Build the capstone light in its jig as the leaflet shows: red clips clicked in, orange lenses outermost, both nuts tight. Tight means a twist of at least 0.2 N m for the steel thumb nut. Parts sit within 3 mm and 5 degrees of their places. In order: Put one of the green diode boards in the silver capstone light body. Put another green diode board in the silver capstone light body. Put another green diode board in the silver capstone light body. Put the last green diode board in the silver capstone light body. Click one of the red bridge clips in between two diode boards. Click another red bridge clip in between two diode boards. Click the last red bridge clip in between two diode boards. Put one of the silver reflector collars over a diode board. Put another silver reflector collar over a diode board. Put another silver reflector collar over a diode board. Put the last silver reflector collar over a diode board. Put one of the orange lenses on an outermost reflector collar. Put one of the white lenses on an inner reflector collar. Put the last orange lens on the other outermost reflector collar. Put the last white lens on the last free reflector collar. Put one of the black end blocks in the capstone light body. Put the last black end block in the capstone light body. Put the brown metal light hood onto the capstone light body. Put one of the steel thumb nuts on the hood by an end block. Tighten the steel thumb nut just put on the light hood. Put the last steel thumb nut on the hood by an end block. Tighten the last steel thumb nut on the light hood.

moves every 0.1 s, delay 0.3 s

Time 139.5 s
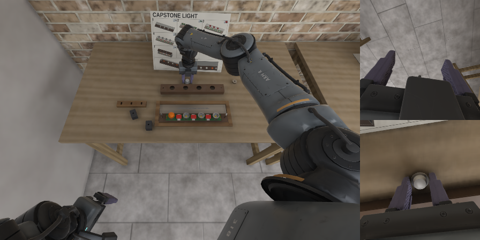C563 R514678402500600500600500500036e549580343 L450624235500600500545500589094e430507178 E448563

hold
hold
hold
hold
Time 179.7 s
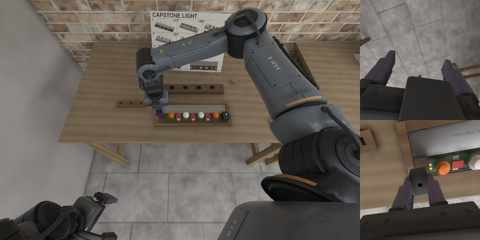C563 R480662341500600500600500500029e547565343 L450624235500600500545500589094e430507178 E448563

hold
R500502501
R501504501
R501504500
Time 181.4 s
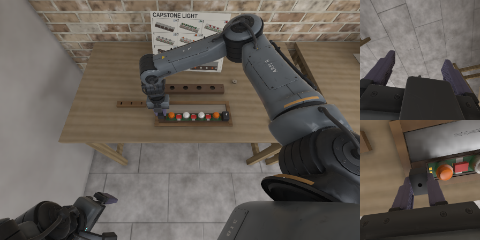C563 R480670341500600501600500500029e546569343 L450624235500600500545500589094e430507178 E448563

R500506500
R500504500
R500503500
hold
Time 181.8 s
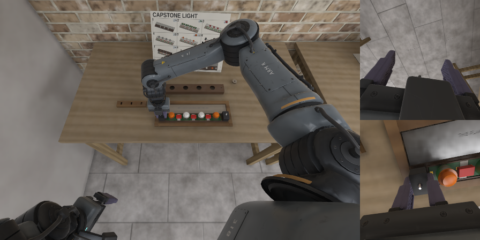C563 R480674341500600500600500500029e545571343 L450624235500600500545500589094e430507178 E448563

hold
R500500500
hold
hold
hold
R500500500500500500511
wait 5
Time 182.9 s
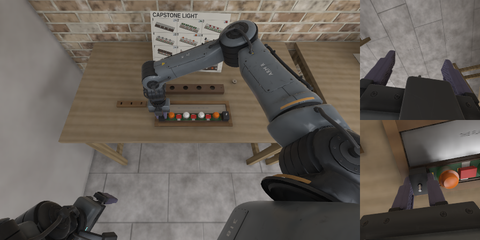C563 R480675341500600500600500500029e545572343 L450624235500600500545500589094e430507178 E448563

hold
hold
R500489500
R500477501500501500500
R504472506500511500500
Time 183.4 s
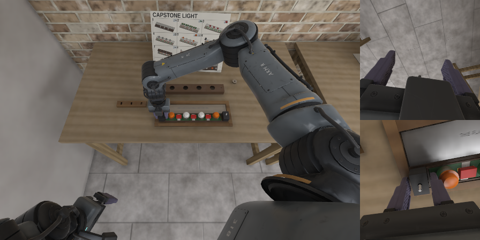C563 R480675341500600500600500500040e545572343 L450624235500600500545500589094e430507178 E448563

R510475512500521500500
R518483520500526500500
R524492526500528500500
R528497530500528500500
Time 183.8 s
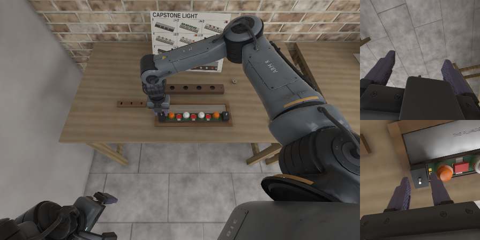C563 R481666343500600501599500488040e550567344 L450624235500600500545500589094e430507178 E448563

R530500532500528500500
R529500533500528500500e522498502
R529500533500528500500
R529499533500528500500
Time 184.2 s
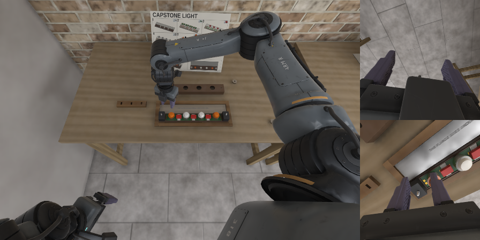C563 R492662355500600501585500448040e561568345 L450624235500600500545500589094e430507178 E448563

R530501533500528500500
R529500533500528500500
R529500532500527500500
R527503530500526500500
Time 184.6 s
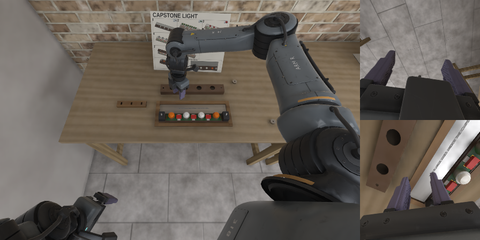C563 R505662370500600500555500417040e570568345 L450624235500600500545500589094e430507178 E448563

R523505526500524500500
R514507517501518500500
R506509507501512500500
R501506501500506500500
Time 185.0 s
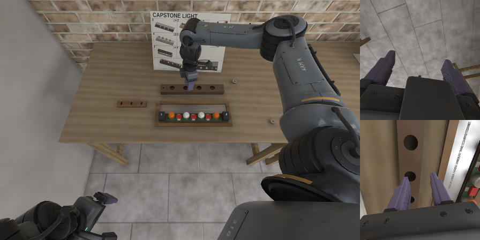C563 R518663383500600500517500401040e574570345 L450624235500600500545500589094e430507178 E448563

R500502500500502499500
hold
hold
R500500499500500500522
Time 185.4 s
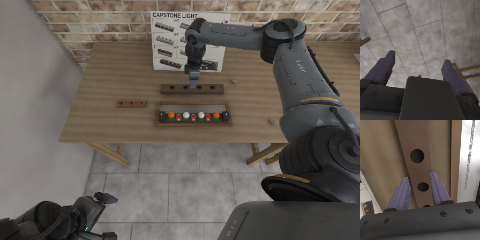C563 R520666386500600500501500400040e574571345 L450624235500600500545500589094e430507178 E448563

hold
hold
hold
hold
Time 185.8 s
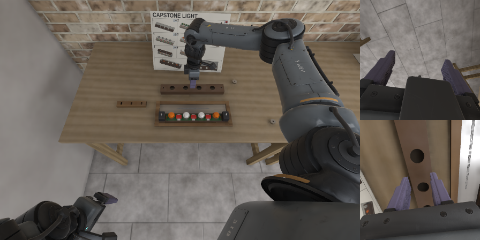C563 R520666386501600500500500400040e574571345 L450624235500600500545500589094e430507178 E448563

hold
hold
hold
R501509500500500501500
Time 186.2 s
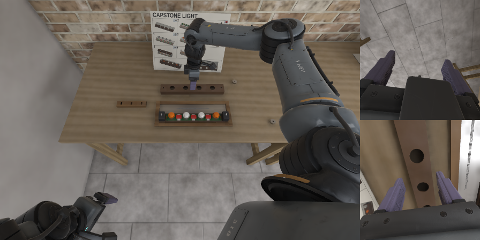C563 R520666386501600500500500400062e574571345 L450624235500600500545500589094e430507178 E448563

R502519500
R502521499
R500519499e495504500
R499516500
R500513501
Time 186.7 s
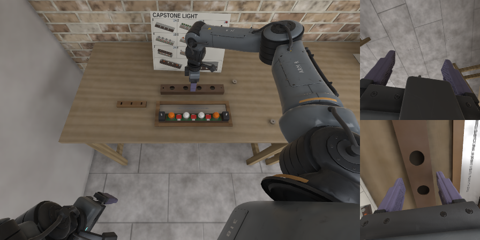C563 R521671386500600500500500400062e574574345 L450624235500600500545500589094e430507178 E448563

R500508500
hold
R500500500
hold
